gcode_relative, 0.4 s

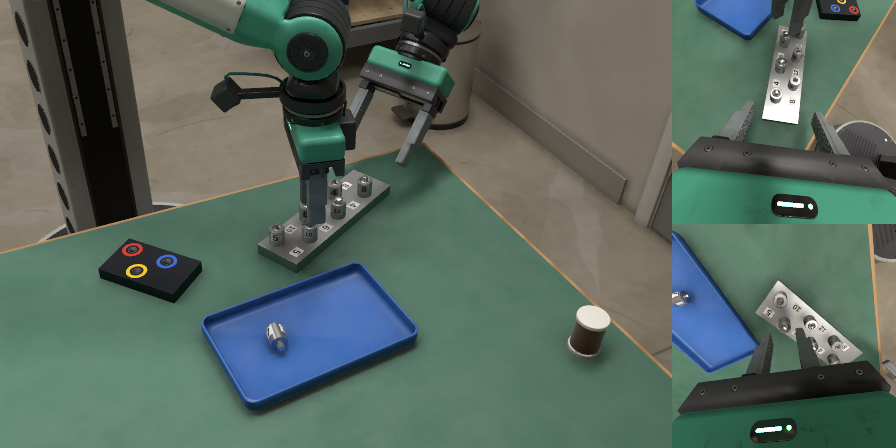R 705 19 70, 0 0 -100, -93 37 0, 31. L 638 161 64, 23 -67 -71, -94 -33 1, 78. Camera 1287 -364 594, -64 46 -62, 57 82 2

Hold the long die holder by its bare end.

T1 G91 G1 X-0.1 Y-1.7 Z-1.8 A0.0 B0.0 C-0.5 S31.2
T2 G91 G1 X0.5 Y-2.0 Z-3.2
